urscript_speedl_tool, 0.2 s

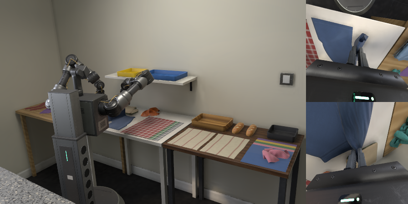R -318 757 2387, -24 87 44, -75 -45 49, 7. L -462 690 2212, 1 100 10, -80 -5 60, 8. Base. Camera 1645, -2 29 96, 100 6 0

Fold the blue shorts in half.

speedl(in_tool([0.013, 0.057, 0.028, -0.02, 0.07, -0.09]), a=5) # right
rq_move(242) # right
speedl(in_tool([0.010, 0.037, 0.002, -0.01, 0.01, -0.12]), a=5) # left
rq_move(244) # left
set_base([0.000, 0.000, -0.15])
